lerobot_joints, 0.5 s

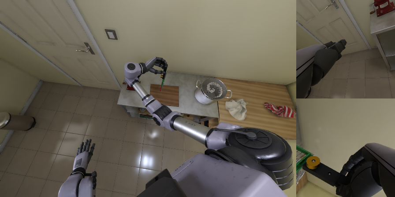R joints 34 -12 62 -87 -104 4, 499 -333 471, -68 -68 -27, 71 -70 -4, 19, tips 15 29 124, 22 63 125, 5 63 125, -12 62 122, -31 61 109. L joints -38 32 130 16 -51 14, 301 340 264, 0 0 -100, -99 15 0, 28, tips 55 -104 74, 30 -143 97, 5 -150 106, -20 -144 97, -44 -120 89. Torso joints 778. Base. Head -32 69. Camera 207 -29 1005, 31 -19 -93, -53 -85 0
{"right_j1.pos": 33.8, "right_j2.pos": -11.9, "right_j3.pos": 62.0, "right_j4.pos": -87.1, "right_j5.pos": -103.7, "right_j6.pos": 4.2, "right_grip.pos": 20, "right_thumb_x.pos": 15.3, "right_thumb_y.pos": 29.1, "right_thumb_z.pos": 124.1, "right_index_x.pos": 21.9, "right_index_y.pos": 63.4, "right_index_z.pos": 125.4, "right_middle_x.pos": 5.0, "right_middle_y.pos": 63.0, "right_middle_z.pos": 125.1, "right_ring_x.pos": -12.1, "right_ring_y.pos": 62.3, "right_ring_z.pos": 121.7, "right_little_x.pos": -31.1, "right_little_y.pos": 61.4, "right_little_z.pos": 108.9, "left_j1.pos": -37.8, "left_j2.pos": 31.6, "left_j3.pos": 129.6, "left_j4.pos": 16.1, "left_j5.pos": -51.3, "left_j6.pos": 14.1, "left_grip.pos": 29, "left_thumb_x.pos": 55.1, "left_thumb_y.pos": -103.9, "left_thumb_z.pos": 74.5, "left_index_x.pos": 30.3, "left_index_y.pos": -142.8, "left_index_z.pos": 96.7, "left_middle_x.pos": 5.0, "left_middle_y.pos": -150.1, "left_middle_z.pos": 106.2, "left_ring_x.pos": -20.1, "left_ring_y.pos": -144.5, "left_ring_z.pos": 97.4, "left_little_x.pos": -43.7, "left_little_y.pos": -119.5, "left_little_z.pos": 88.7, "t1.pos": 778.4, "forward.pos": 0.0, "left.pos": 0.0, "turn_left.pos": 0.0, "pan.pos": -31.9, "tilt.pos": 68.8}

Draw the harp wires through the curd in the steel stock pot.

{"right_j1.pos": 35.0, "right_j2.pos": -12.3, "right_j3.pos": 57.7, "right_j4.pos": -86.7, "right_j5.pos": -104.0, "right_j6.pos": 7.4, "right_grip.pos": 5, "right_thumb_x.pos": 21.9, "right_thumb_y.pos": 78.1, "right_thumb_z.pos": 96.1, "right_index_x.pos": 18.9, "right_index_y.pos": 32.8, "right_index_z.pos": 110.6, "right_middle_x.pos": 5.0, "right_middle_y.pos": 47.3, "right_middle_z.pos": 118.1, "right_ring_x.pos": -12.2, "right_ring_y.pos": 55.5, "right_ring_z.pos": 119.5, "right_little_x.pos": -34.0, "right_little_y.pos": 59.9, "right_little_z.pos": 108.4, "left_j1.pos": -37.7, "left_j2.pos": 31.6, "left_j3.pos": 129.6, "left_j4.pos": 16.1, "left_j5.pos": -51.3, "left_j6.pos": 14.0, "left_grip.pos": 29, "left_thumb_x.pos": 55.2, "left_thumb_y.pos": -103.9, "left_thumb_z.pos": 74.4, "left_index_x.pos": 30.3, "left_index_y.pos": -143.6, "left_index_z.pos": 96.0, "left_middle_x.pos": 5.0, "left_middle_y.pos": -153.4, "left_middle_z.pos": 101.9, "left_ring_x.pos": -20.5, "left_ring_y.pos": -144.4, "left_ring_z.pos": 97.4, "left_little_x.pos": -44.7, "left_little_y.pos": -122.5, "left_little_z.pos": 84.8, "t1.pos": 778.5, "forward.pos": 0.3, "left.pos": 0.0, "turn_left.pos": 0.0, "pan.pos": -31.9, "tilt.pos": 68.8}
